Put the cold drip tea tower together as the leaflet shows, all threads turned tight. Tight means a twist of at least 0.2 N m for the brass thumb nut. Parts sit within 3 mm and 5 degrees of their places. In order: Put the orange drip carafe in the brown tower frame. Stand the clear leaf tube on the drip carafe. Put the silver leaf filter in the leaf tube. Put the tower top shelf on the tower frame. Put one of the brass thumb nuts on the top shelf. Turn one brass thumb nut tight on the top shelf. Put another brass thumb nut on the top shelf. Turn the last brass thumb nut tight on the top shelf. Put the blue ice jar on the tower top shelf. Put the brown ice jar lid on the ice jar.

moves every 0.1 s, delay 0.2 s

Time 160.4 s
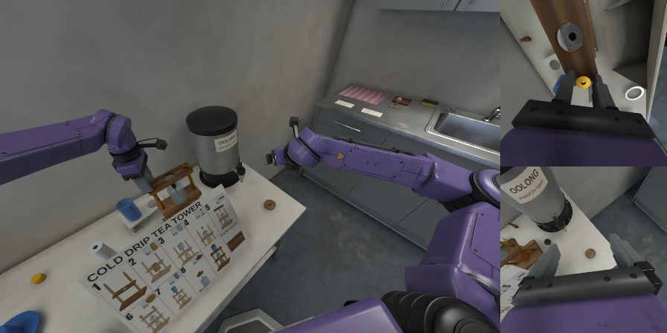C544 R527601363484574565597500525094e613568297 L418611341500600500537500407035e393538262

L500500500500420500500
L500500500500420500500
L500499500500420500500
L500500500500420500500
L500500500500420500500e506493500
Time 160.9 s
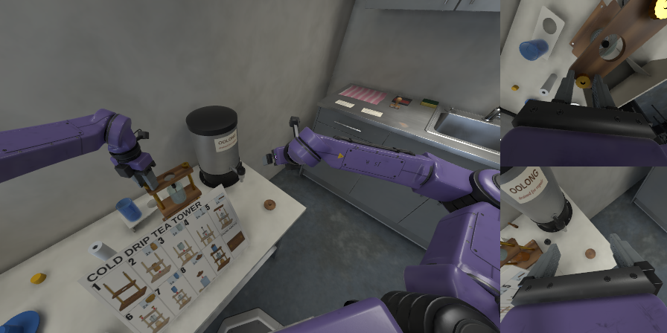C544 R527601363484574565597500525094e613568297 L417610341500600500599500486035e395537262

L500500499500420500500
L500500499500420500500
L500499499500420500500
L500500500500420500500
L500500500500420500500
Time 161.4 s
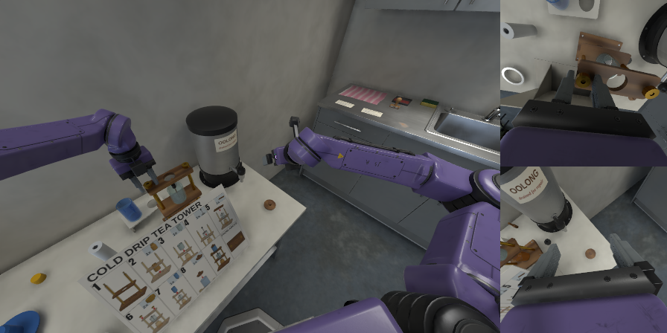C544 R527601363484574565597500525094e613568297 L417611340500600500562500578035e397535262

L500500500500420500500
L500500500500419500500e510491500
L500499500500420500500
L500500500500420500500
L500499500500420500500
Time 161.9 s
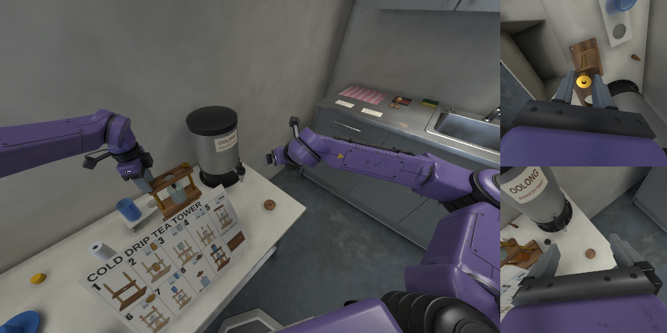C544 R527601363484574565597500525094e613568296 L418611340500600500463500593035e399533262

L500500500500424500500
L500500500500443500500
hold
L500499500500485500500
L500500500500494500465
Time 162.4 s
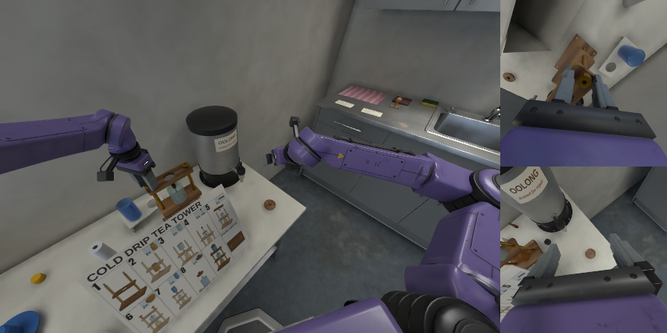C544 R527601363484574565597500525094e613568297 L418610341500600500403500525035e403529262

hold
hold
hold
L501500499500504499500
L501500499500524499500
L501500499500547499500
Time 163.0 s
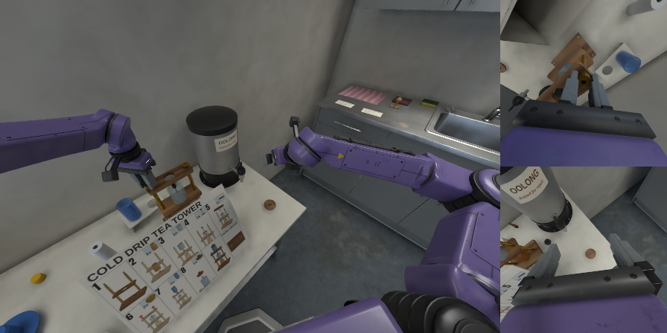C544 R527601363484574565597500525094e614568297 L417610341500600500401500516023e404529262

L501500499500565500500
L501500499500575500500
L501500499500578500500e492507500
L501500500499580500500
L501500500499580500500
